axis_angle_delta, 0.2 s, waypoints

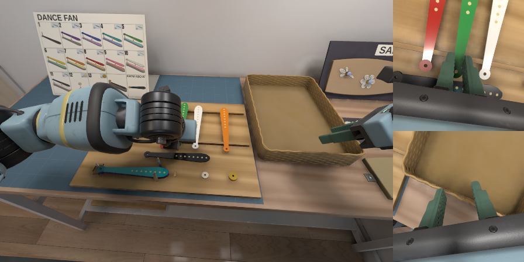R 489 -310 121, 42 29 -86, 56 -83 -1, 39. L 514 75 49, 48 -1 -88, -1 -100 0, 13. Base. Camera 215 5 433, 65 4 -76, 6 -100 0

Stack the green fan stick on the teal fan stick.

right position: 0.0 0.0 0.0
left position: -0.6 1.0 2.7; rotation: 0.00 0.00 -1.00 4.5; gripper: 1.0
